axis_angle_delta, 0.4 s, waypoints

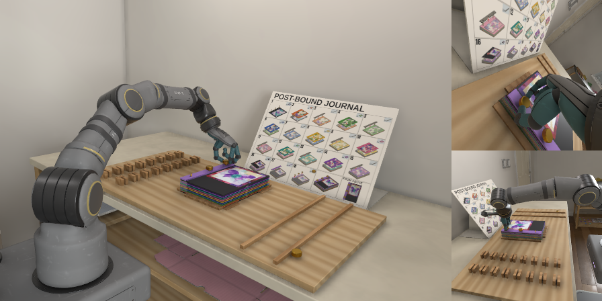R 599 61 891, 0 0 -100, 19 -98 0, 11, tips 15 22 91, 15 54 92, 6 38 53. Base. Camera -265 -634 1254, 75 60 -28, 64 -77 5

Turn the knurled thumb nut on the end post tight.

position: 0.0 -0.1 -0.1; rotation: 0.00 0.00 1.00 52.3; gripper: 1.6; thumb: -0.1 -0.3 0.0; index: -0.1 0.3 0.0; middle: 0.0 0.0 0.0
base: 0.0 0.0 0.0
